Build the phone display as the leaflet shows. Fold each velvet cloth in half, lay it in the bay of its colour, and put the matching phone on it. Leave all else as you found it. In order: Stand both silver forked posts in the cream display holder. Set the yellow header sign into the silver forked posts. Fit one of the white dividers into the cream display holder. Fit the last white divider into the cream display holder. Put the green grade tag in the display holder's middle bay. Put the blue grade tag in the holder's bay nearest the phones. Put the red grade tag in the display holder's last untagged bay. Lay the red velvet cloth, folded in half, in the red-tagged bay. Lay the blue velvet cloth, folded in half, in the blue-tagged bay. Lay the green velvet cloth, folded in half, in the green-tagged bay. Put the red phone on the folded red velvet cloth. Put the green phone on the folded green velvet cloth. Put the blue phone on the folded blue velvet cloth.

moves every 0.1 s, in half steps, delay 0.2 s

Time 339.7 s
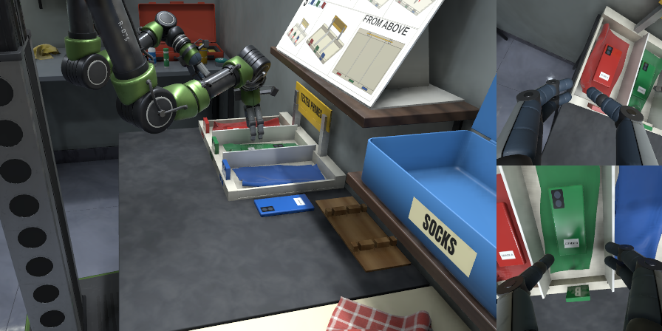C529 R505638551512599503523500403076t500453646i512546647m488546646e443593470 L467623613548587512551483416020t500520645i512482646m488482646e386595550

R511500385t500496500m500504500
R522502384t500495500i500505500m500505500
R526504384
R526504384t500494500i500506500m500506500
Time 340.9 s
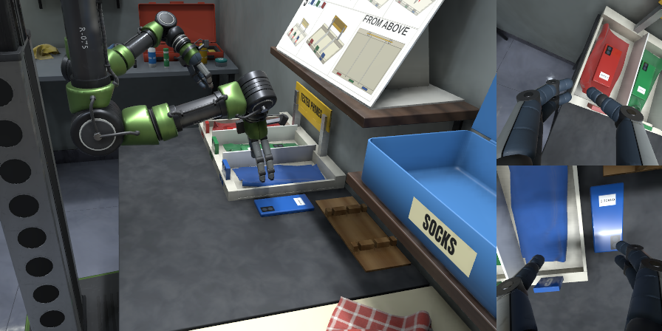C529 R511639495516599505524501403108t500437646i512562647m488562647e424596452 L467623613548587512551483416020t500520645i512482646m488482646e386595550

R557536433495500506500
R549540455495500506500
R541540474495500506500
R529536489
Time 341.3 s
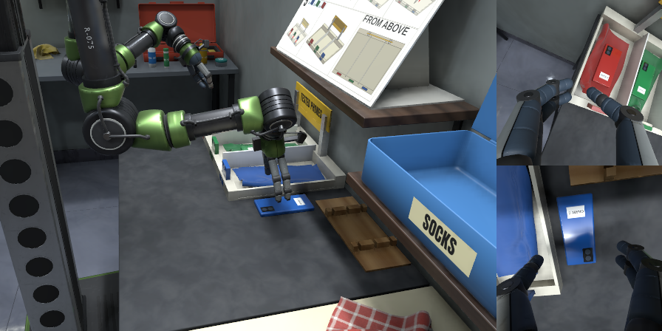C529 R521645481513599503524500403110t500436646i512563647m488563647e432596453 L467623613548587512551483416020t500520645i512482646m488482646e386595550

R522528498498500504500
R512518501
hold
hold
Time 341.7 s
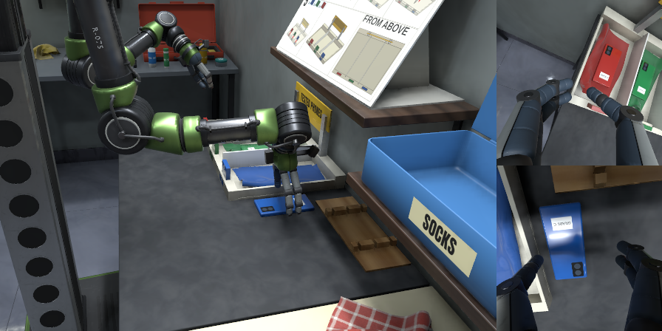C529 R527651477510599502524499403110t500436646i512563647m488563647e439595454 L467623613548587512551483416020t500520645i512482646m488482646e386595550

hold
R500504500498500502500
R502512502498500504500
R504518504497500508500
R506522505499500508500
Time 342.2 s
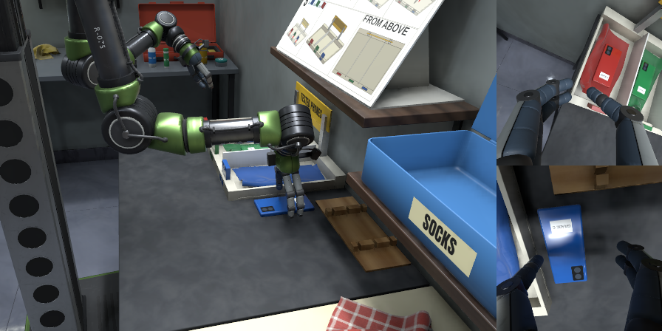C529 R528652478510600501524499403110t500436646i512563647m488563647e440595454 L467623613548587512551483416020t500520645i512482646m488482646e386595550

R504522504499500508500
R502520502499500506500
R500516500
R498512500 L498498500
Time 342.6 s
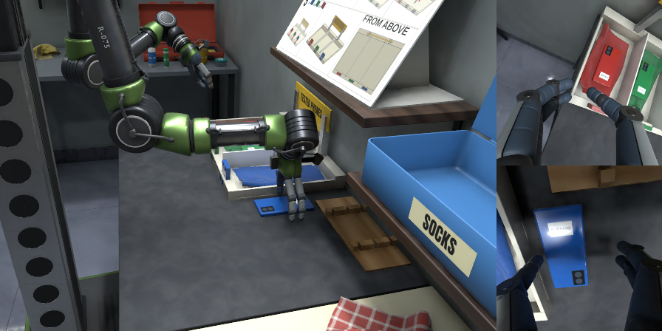C529 R529656478505600500524499403110t500436646i512563647m488563647e444594454 L467623613548587512551483416020t500520645i512482646m488482646e386595550

R498510500
R498508500
hold
hold
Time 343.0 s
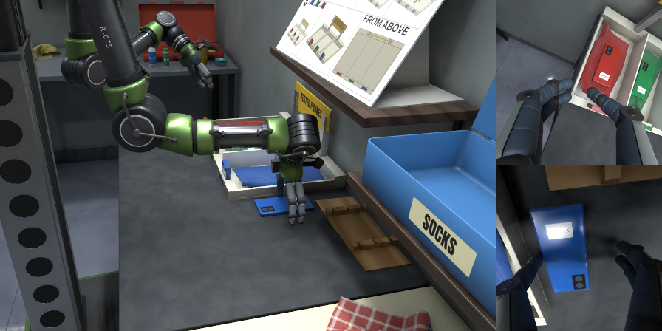C529 R529658478504600500524499403110t500435646i512563647m488563647e445594454 L467623613548587512551483416020t500520645i512482646m488482646e386595550

hold
Ri500497500m500497500
R498500498t500505501m500497501
Rt500512502i500492501m500492501
Rt500519502i500488502m500488502
Rt500516502i500491502
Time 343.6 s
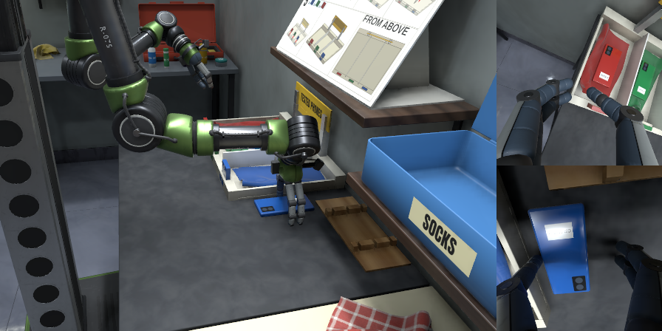C529 R529659479504600500524499403108t500435646i512561647m488561647e445594454 L467623613548587512551483416020t500520645i512482646m488482646e386595550

Rt500494499i500505499m500505499
Rt500487497
Rt500487497m500508498
Rt500501499i500499499m500499499
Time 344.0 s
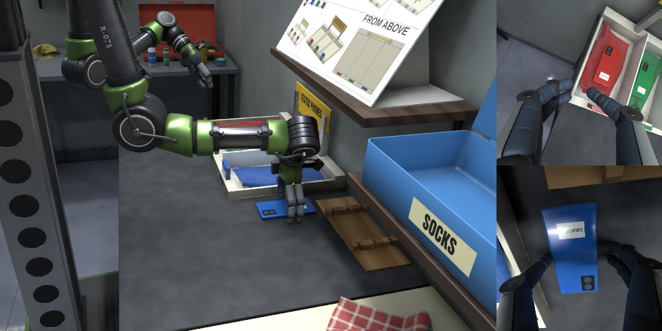C529 R529659478503600500524499403086t500449648i512553649m488552648e445594454 L467623613548587512551483416020t500520645i512482646m488482646e386595550

Rt500505500
Rt500506501i500496500m500496500
Rt500506500i500496500m500495500
Rt500505500i500495500m500495500
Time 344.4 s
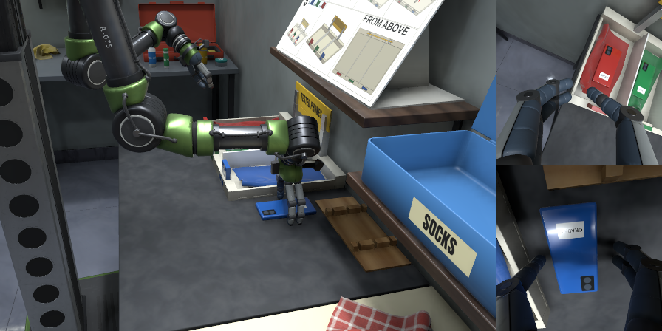C529 R529659478503600500524499403098t500441645i512557647m488557647e445594454 L467623613548587512551483416020t500520645i512482646m488482646e386595550

Rt500505500m500495500
Rt500505500i500495500m500495500
Rt500505500i500495500m500495500
Rt500505500i500495500m500495500
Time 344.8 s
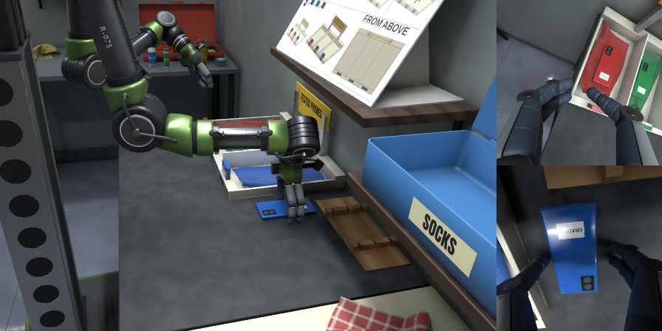C529 R529659478504600500524499403087t500447645i512552647m488552647e445594454 L467623613548587512551483416020t500520645i512482646m488482646e386595550

Rt500500501i500495500m500495500
Rt500499500i500495500m500495500
Ri500495500m500495500
Ri500495500m500495500
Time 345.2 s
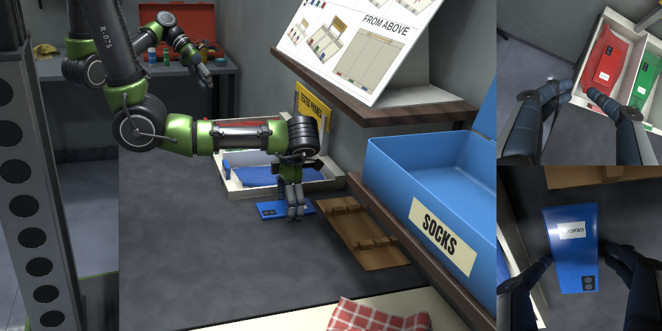C529 R529659478504600500524499403078t500451646i512547647m488546647e445594454 L467623613548587512551483416020t500520645i512482646m488482646e386595550

Ri500495500m500495500
Ri500495500m500495500
Ri500495500m500495500
Ri500495500m500495500
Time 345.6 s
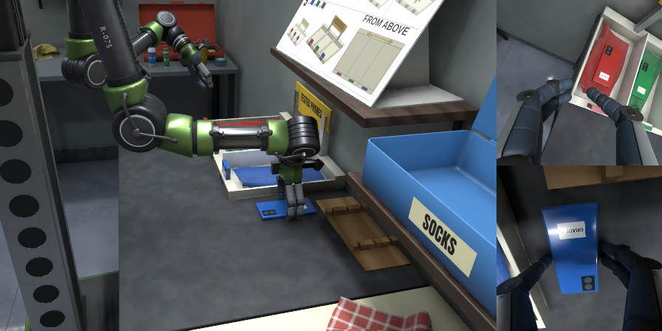C529 R529659478504600500524499403073t500450645i512541647m488540647e445594454 L467623613548587512551483416020t500520645i512482646m488482646e386595550

Ri500495500m500495500
Ri500495500m500499500
Rt500505500i500497499m500497499
Rt500515499i500491498m500490498
Rt500524498i500485497m500484497
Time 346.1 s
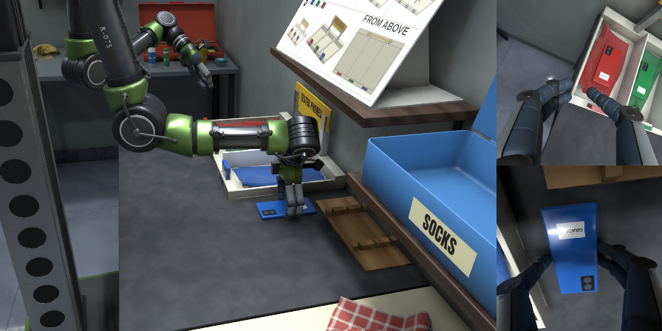C529 R529659478504600500524499403067t500451645i512535647m488535646e445594454 L467623613548587512551483416020t500520645i512482646m488482646e386595550

Rt500525497i500483496m500482496
Rt500526497i500480496m500480496
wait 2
R498494500
R498490500
R498484500
R496478500
R494474497
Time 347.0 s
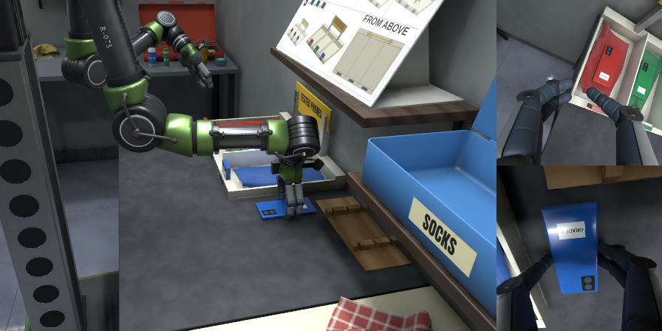C529 R529659478504600500524499403064t500453645i512534646m488534646e445594454 L467623613548587512551483416020t500520645i512482646m488482646e386596550

R494470497
R494472497
R496478500
R498486500
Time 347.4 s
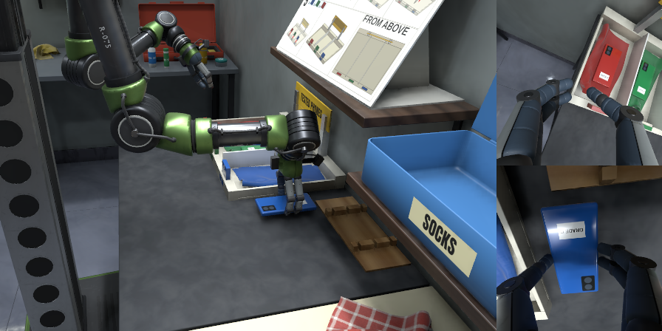C529 R528655478504600500524499403064t500453645i512534646m488534646e444594454 L467623613548587512551483416020t500520645i512482646m488482646e386595550

R498492500
hold
hold
hold
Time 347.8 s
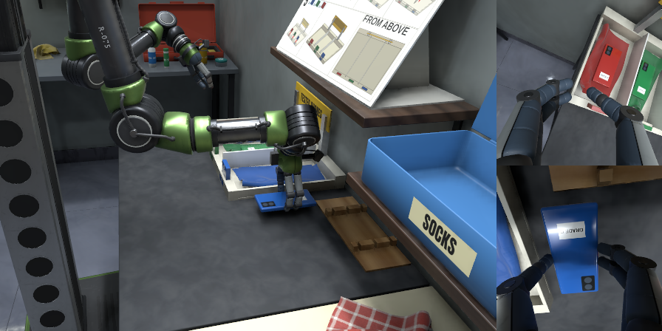C529 R528653478504600500524499403064t500453645i512534646m488534646e444594454 L467623613548587512551483416020t500520645i512482646m488482646e386595550

R497492506
R497486514
R495478526
R494476536
R493480552500502500500
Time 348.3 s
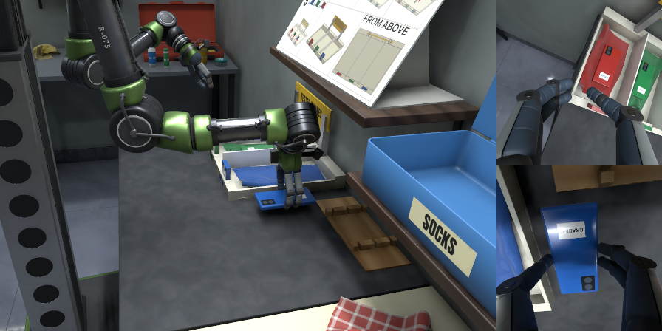C529 R528651479504600500524499403064t500453645i512534646m488534646e444594454 L467623613548587512551483416020t500520645i512482646m488482646e386595550

R493486566
R493492574500504500500
R492496578
R490498577500504500500
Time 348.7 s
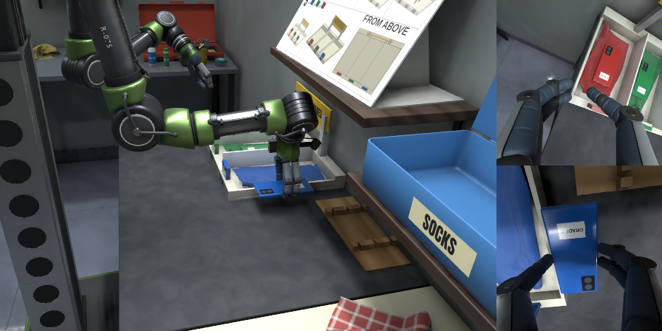C529 R527649488504600499523498403064t500453645i512534646m488534646e444594456 L467623613548587512551483416020t500520645i512482646m488482646e386595550

R490500577500504500500
R490500577502504500500
R492500576502504500500
R495502572502504500500
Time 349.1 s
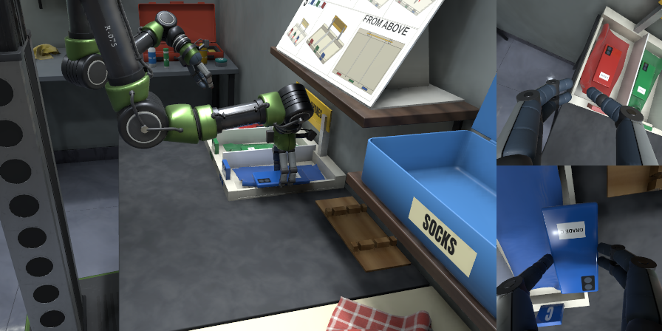C529 R526649501503600498521498402064t500453645i512534646m488534646e445594458 L467623613548587512551483416020t500520645i512482646m488482646e386595550

R499506566
R502512557
R505514547
R505518533
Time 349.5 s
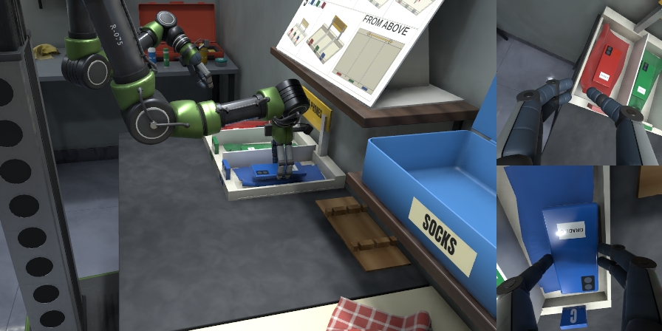C529 R526650513503600499519498402064t500453645i512534646m488534646e448593462 L467623613548587512551483416020t500520645i512482646m488482646e386595550

R502520520
R503520510
R500516504
R500510500
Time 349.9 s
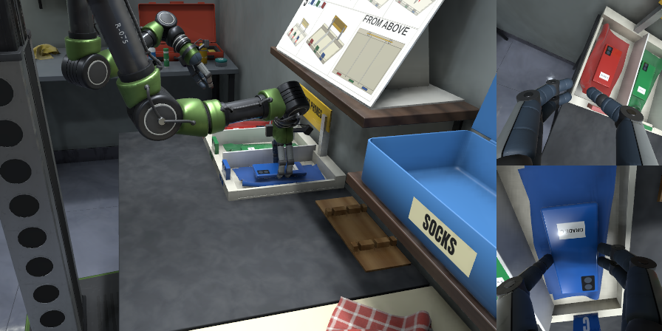C529 R527653519503600499519498402064t500453645i512534646m488534646e450592464 L467623613548587512551483416020t500520645i512482646m488482646e386595550

hold
hold
hold
R498502500
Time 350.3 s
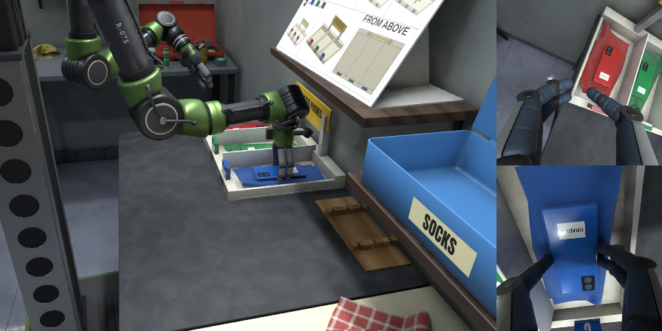C529 R527655519503600499519499402064t500453645i512534646m488534646e451592465 L467623613548587512551483416020t500520645i512482646m488482646e386595550

R498506500
R498508500
R498506500
R498504500
R498502500
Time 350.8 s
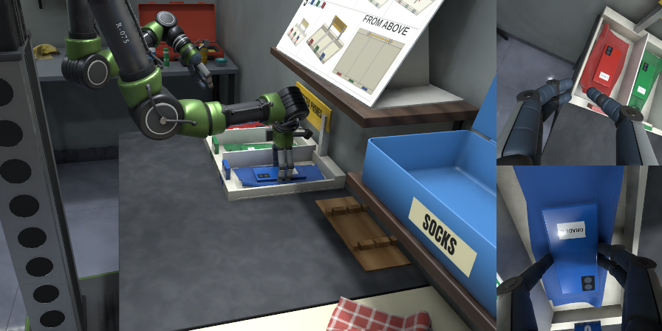C529 R527657519503600499519499402064t500453645i512534646m488534646e451592465 L467623613548587512551483416020t500520645i512482646m488482646e386595550

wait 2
R498500500i500481496m500481496
Rt500519498i500489498m500488498
Rt500506500i500504500m500504500
Rt500497500i500514500m500514500
Rt500496501i500515500m500515500
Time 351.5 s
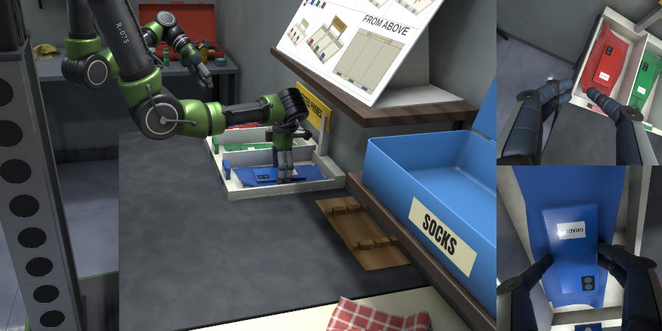C529 R527657520503600499519499402064t500453645i512534646m488534646e451592465 L467623613548587512551483416020t500520645i512482646m488482646e386595550

Rt500495501i500513500m500512500
Rt500497500i500505500m500505500
Rt500499500m500501500
Ri500499500
